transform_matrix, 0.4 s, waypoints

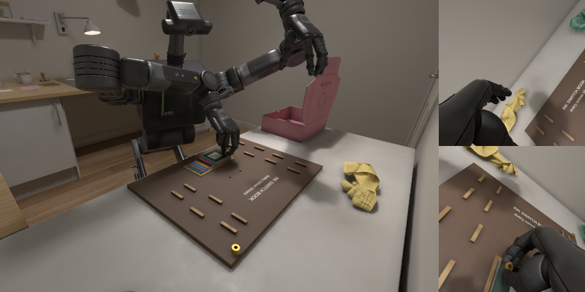R 449 58 803, -1 0 -100, 97 25 -1, 7, tips 14 36 123, 24 57 125, 6 58 125, -10 40 64, -21 39 58. L 542 210 1067, 0 0 -100, -100 0 0, 96, tips 15 12 123, 21 -106 124, 4 -106 125, -13 -107 122, -28 -104 102. Camera 1016 -289 1121, -79 44 -42, 47 88 4
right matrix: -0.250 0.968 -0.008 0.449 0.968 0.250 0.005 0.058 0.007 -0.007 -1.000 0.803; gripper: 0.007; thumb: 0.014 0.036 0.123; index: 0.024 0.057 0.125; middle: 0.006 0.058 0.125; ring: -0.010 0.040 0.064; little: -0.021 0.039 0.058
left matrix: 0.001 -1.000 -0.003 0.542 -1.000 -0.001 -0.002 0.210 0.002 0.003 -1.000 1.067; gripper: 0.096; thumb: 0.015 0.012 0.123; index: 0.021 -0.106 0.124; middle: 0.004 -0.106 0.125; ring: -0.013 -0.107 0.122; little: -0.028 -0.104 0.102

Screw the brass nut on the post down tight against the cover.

right matrix: 0.358 0.934 0.002 0.450 0.934 -0.358 0.000 0.058 0.000 0.002 -1.000 0.804; gripper: 0.000; thumb: 0.018 0.049 0.119; index: 0.022 0.051 0.123; middle: 0.005 0.051 0.121; ring: -0.010 0.040 0.060; little: -0.020 0.039 0.055
left matrix: 0.001 -1.000 -0.002 0.542 -1.000 -0.001 -0.001 0.210 0.001 0.002 -1.000 1.067
